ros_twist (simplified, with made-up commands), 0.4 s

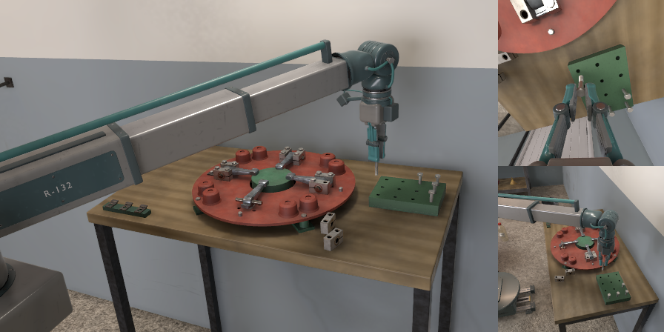R 782 -512 953, 0 0 -100, 96 -29 0, 12. Camera -374 -805 1468, 80 44 -41, 44 -89 -9

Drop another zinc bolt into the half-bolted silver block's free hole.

twist: {linear: {x: -0.075, y: 0.191, z: -0.007}, angular: {x: -0.01, y: 0.00, z: 0.49}}
gripper: {position: 0.000}
